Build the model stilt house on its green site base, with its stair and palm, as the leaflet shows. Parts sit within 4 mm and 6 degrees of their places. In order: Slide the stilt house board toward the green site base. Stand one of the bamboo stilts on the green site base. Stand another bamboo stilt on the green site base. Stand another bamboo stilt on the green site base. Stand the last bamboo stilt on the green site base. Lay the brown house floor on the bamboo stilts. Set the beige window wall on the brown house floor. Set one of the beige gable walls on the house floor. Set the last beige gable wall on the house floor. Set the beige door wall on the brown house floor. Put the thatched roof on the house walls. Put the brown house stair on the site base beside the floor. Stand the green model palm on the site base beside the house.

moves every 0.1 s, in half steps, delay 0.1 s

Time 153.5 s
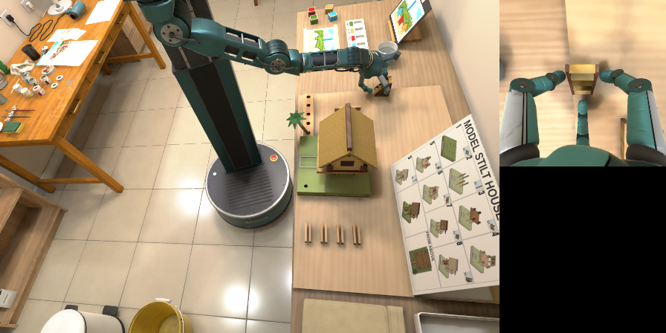C556 R583732474540591493441520422063t500460653i534520653m466520653e486665458

hold
R500500500t500506500i495497500m506497500
Rt500511500i490494500m511494500
Rt500509500i492496500m507496500
Rt500504499i494496498m506496498
Rt500507498i490494496m510494496
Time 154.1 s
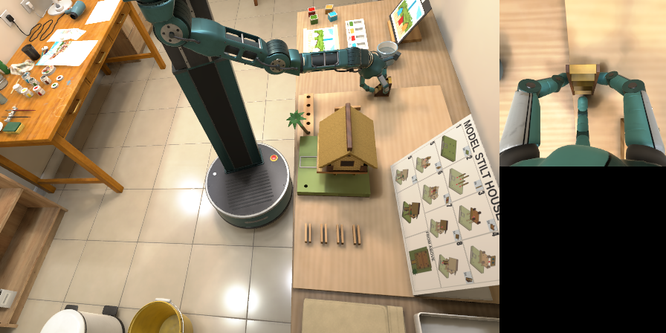C556 R583732474540591493441520422045t500469653i527516653m474515653e486665458

Rt500511496i485491494m514492494
R500488500t500512496i487492495
R500468500t500512496i486492495m507496497
R494446495502498501500i487492495
R483424482
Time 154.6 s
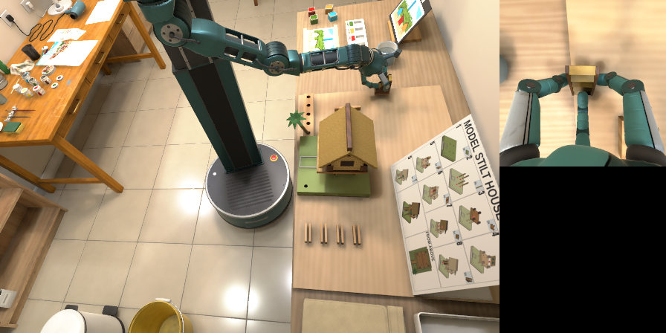C556 R583726474540591494442521421032t500470652i525515652m488507647e484668458

R465418466502496501500m500500501
R445420454500496503500
R427426443500494503500
R415428437
R405432434500496503500
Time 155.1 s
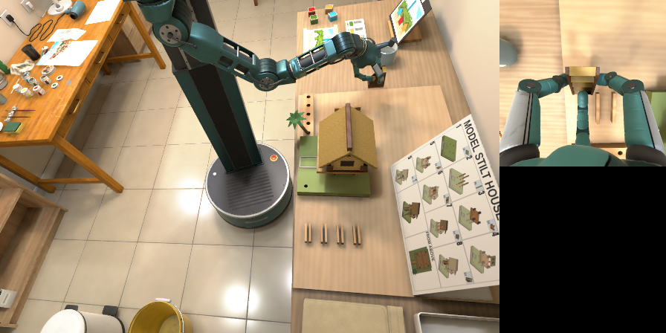C556 R568706462540592496445521419032t500470652i525515652m488507648e473680451

R399434435i487491495m500499499
R396438435499498502500
R393442435500498500500
R392446434501500498500
R390450433502502497500
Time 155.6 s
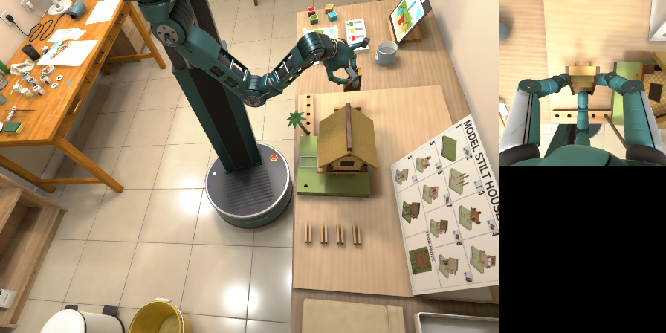C556 R541690445541591497446522419032t500470652i525515652m488507647e462688442

R391458429505506494500
R393466423504508491500
R399476412503510490500i487491495m500499500
R407490403500512490500i487491495m500499500
R416506395499514492500i487491495m500499500
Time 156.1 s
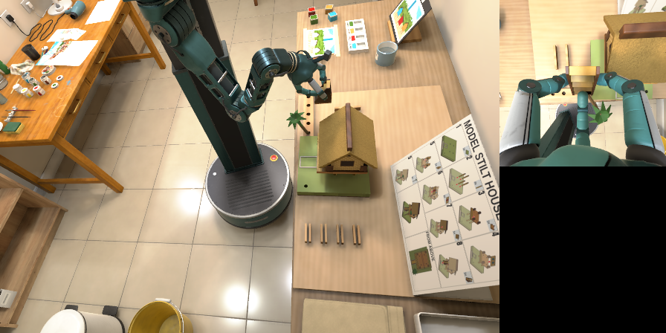C556 R516682427548588496443528423032t500470652i525515652m488507647e450692434

R425524389499512494500i487491495m500499500
R433544393500510497500i487491495m500499500
R441566399500506500500i487491495m500499500
R453588415502502504500i487491495m500499500
R465606436505494506500i487490495m500499500
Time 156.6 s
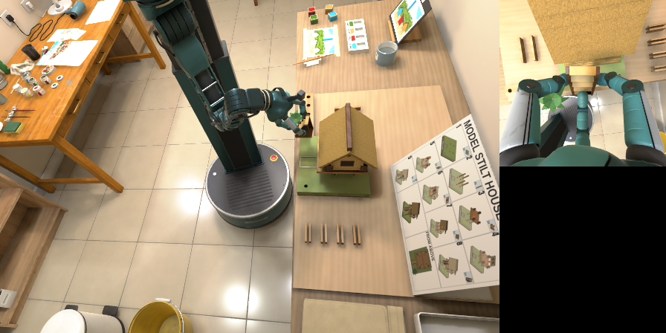C556 R498696398551586493438531428032t500470652i525515652m488507647e431697429

R487610460506488505500i487490495m500498500
R516598485504484501500i488490495m500498500
R530578500501484498500i488490494m500498499
R530558507500488497500i488490494m500498499
R519534504i488490495m500498500
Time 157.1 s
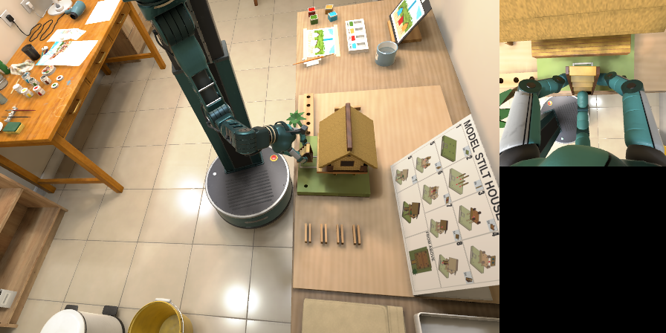C556 R500719394550586502447533422032t500470652i525515652m488507647e429698431

R508516503i488490495m500498500
Ri488490495m500498500
Ri488490495m500498500
Ri488490495m500498500
R500498500i488490495m500498500
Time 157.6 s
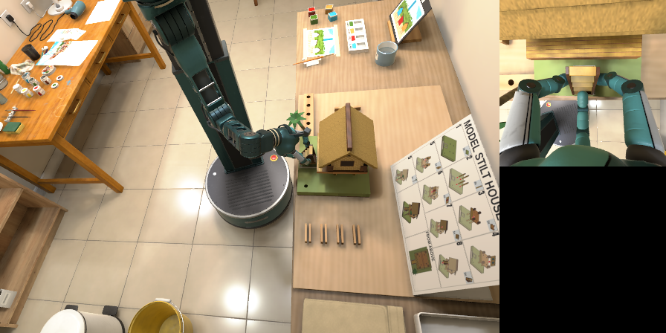C556 R501721394551586502447533422032t500470652i525515652m488507647e429698432

R500498500501500498500i488490495m500498499
R500496500i488489495m500498499
Ri488489495m500498499
Ri488489495m500498500
Ri488489495m500498500
Ri488489494m500498499
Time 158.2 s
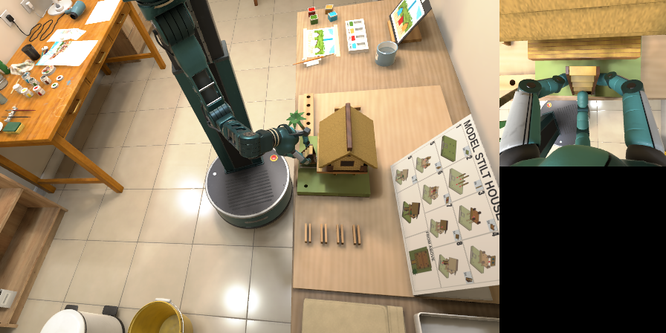C556 R501720394551586503447534422032t500470652i525515652m488507647e429698432

R501502498i488489494m500498499
R504506498499498504500i488489494m500498499
R507512500501498508500i489489495m500498500
R506516502i489489495m500498500
R501516498i489489495m500498500
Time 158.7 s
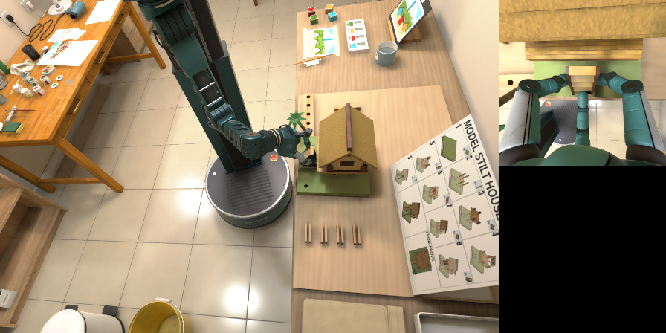C556 R502722394548588504447532422032t500470652i525515652m488507647e430697431

R495510496i489489495m500498500
R492504494499500502500i489489495m500498499
R497502498492500507500i489489495m500498499
R505504504488502513500i488489494m499500500
R508508506487502518500i489489495
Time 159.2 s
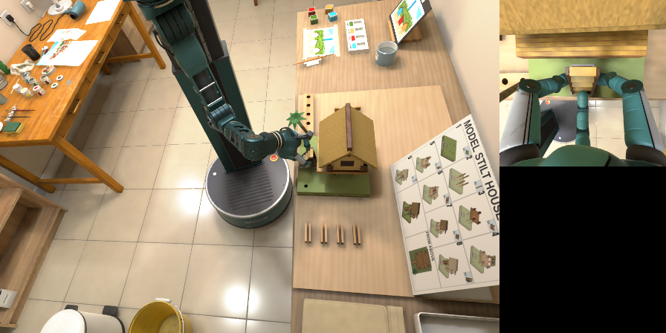C556 R501724394545589501446528421032t500470652i525515652m489506647e431697431

R508508506491500516500i489489495
R503506502496500509500i489489495
R500502500498500503500i489489495
Ri489489495
Ri489489494
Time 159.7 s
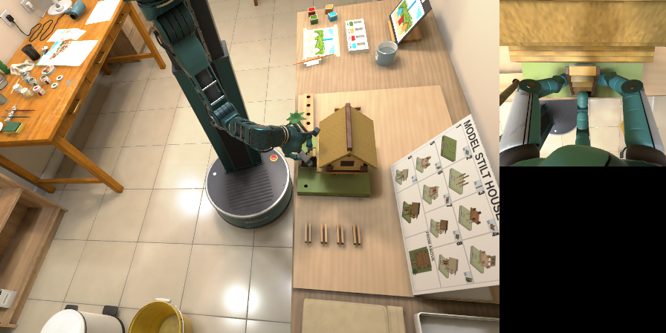C556 R503725394537593495444518420032t500470652i525515652m488507647e433697432

R500504500t500508497i491491496
Rt500503499i497497499
Rt500499500i501500500
Rt500499500m499501500
Rt500498500i501501500m498501500
Rt500498500i502501500m497502500
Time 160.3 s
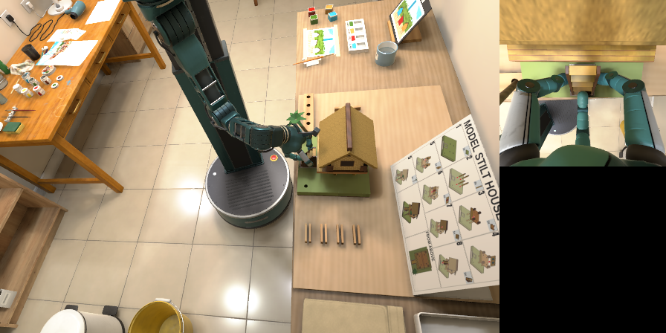C556 R502725394537593495443518420035t500468652i527516653m488507647e432697432

Rt500494500i505503500m492505502
Rt500491500i507504500m484509504
Rt500494500m483510504
Rt500498500m487508503
hold
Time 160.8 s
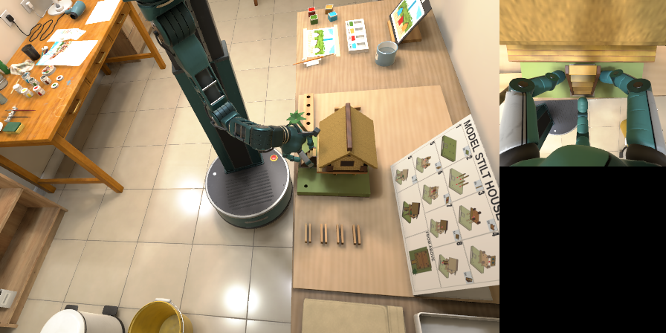C556 R503726394537593495443518420060t500460652i534520653m470518651e432697432

Rm496502501
hold
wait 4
R500502500
hold
hold
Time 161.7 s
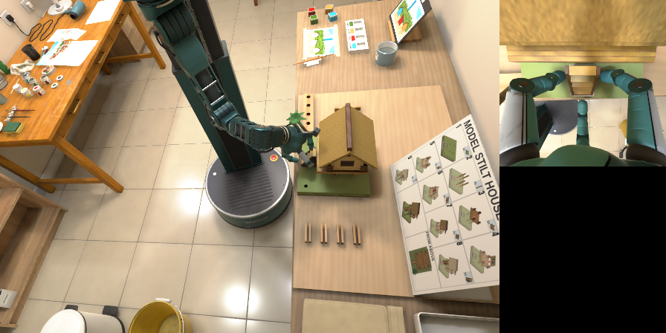C556 R503726394537593495443518420063t500460652i535520653m466520652e432697432

hold
R492480501
R486462502
R480450503
R479452504
R486468502
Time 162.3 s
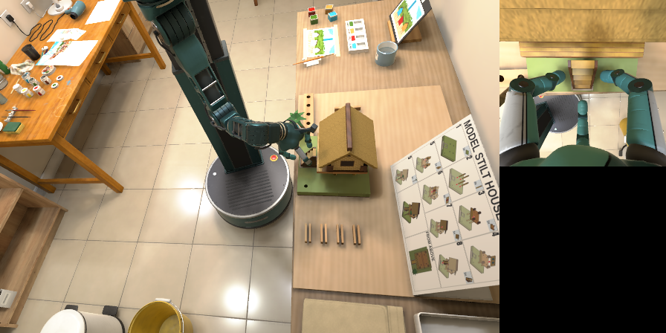C556 R499718395537593495443518420063t500460652i535520653m466520652e432697431

hold
hold
R500500500
R498498499
R495486496504508495500
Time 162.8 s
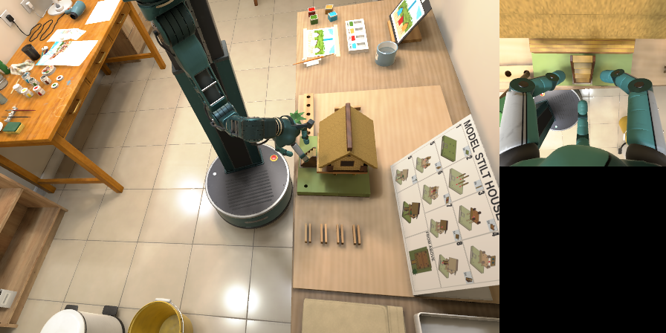C556 R498715395537593495443518420063t500460652i535520653m466520652e433697430

R492472491509518492500
R491460488514526491500
R493450492519530494500
R492444507523530500500
R489442524525528506500
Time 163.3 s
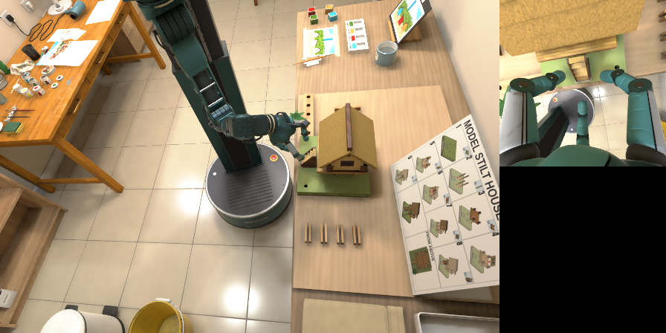C556 R496704394541591499429531437063t500460652i535520653m466520652e432696428

R490446540526526509500
R493452552527524510500
R493462562529524512500
R495470566530524513500
R495480566529522514500
